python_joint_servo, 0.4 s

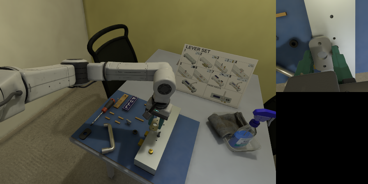R joints 7 65 86 95 -65 -96 -70, 576 -396 882, 1 0 -100, -50 -87 0, 36. Torso joints 441. Base. Camera 165 -265 1415, 76 -8 -65, -5 -100 6
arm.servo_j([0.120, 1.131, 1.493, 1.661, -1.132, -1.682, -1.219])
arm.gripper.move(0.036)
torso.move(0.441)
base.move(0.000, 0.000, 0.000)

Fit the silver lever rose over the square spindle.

arm.servo_j([0.187, 1.116, 1.494, 1.659, -1.115, -1.674, -1.274])
arm.gripper.move(0.000)
